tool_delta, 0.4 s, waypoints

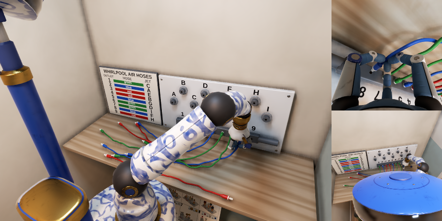R 293 708 828, 6 98 21, -93 -2 37, 4, tips 0 -12 133, 7 7 133, -6 5 132. Base. Camera 1655, -4 50 86, 100 7 0

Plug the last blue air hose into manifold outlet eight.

R488498501499501495496t500506497i495494495m505495496 B500500500
